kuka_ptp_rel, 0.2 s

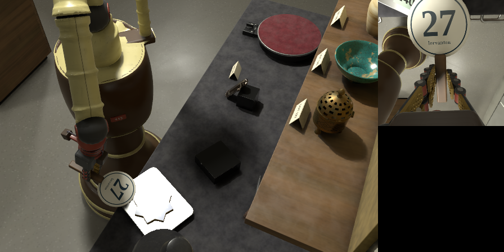R joints 10 11 38 94 -16 46 -44, 497 -139 78, -18 -18 -97, 72 -69 -1, 23. Torso joints 252. Camera 1221 -54 1167, -58 20 -79, 33 94 -1

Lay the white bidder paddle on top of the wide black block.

PTP_REL {A1 1.29, A2 -1.85, A3 0.29, A4 1.66, A5 1.30, A6 -2.00, A7 -2.08}
GRIP(0.0)
